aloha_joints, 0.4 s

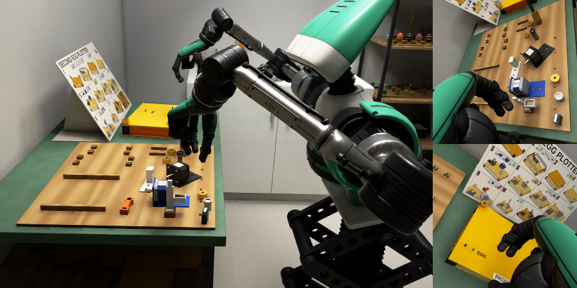R joints 125 77 -74 113 -99 95 -137, 504 -340 1055, -1 -1 -100, 98 -19 -1, 40, tips 15 19 125, 23 74 126, 6 74 125, -10 40 66, -22 39 60. L joints 149 78 -103 110 122 -80 -21, 458 261 1050, 1 0 -100, -55 84 0, 28, tips 14 -25 124, 23 -68 125, 7 -68 125, -10 -40 66, -21 -39 59. Torso joints 139. Base. Camera 438 1017 1378, -2 -92 -38, -100 1 3
[2.602, 1.366, -1.798, 1.916, 2.134, -1.393, -0.358, 0.29, 0.014, -0.025, 0.124, 0.023, -0.068, 0.125, 0.007, -0.068, 0.125, -0.010, -0.040, 0.066, -0.021, -0.039, 0.059, 2.180, 1.344, -1.300, 1.971, -1.735, 1.653, -2.383, 0.41, 0.015, 0.019, 0.125, 0.023, 0.074, 0.126, 0.006, 0.074, 0.125, -0.010, 0.040, 0.066, -0.022, 0.039, 0.060, 0.139, 0.000, 0.000, 0.000]

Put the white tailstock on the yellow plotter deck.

[2.602, 1.366, -1.797, 1.917, 2.135, -1.393, -0.357, 0.29, 0.014, -0.025, 0.124, 0.023, -0.068, 0.125, 0.006, -0.067, 0.125, -0.010, -0.040, 0.066, -0.021, -0.039, 0.059, 2.151, 1.099, -1.293, 1.998, -1.776, 1.693, -2.137, 0.42, 0.015, 0.020, 0.125, 0.023, 0.074, 0.126, 0.006, 0.074, 0.125, -0.011, 0.040, 0.066, -0.021, 0.039, 0.060, 0.139, 0.000, 0.000, 0.000]
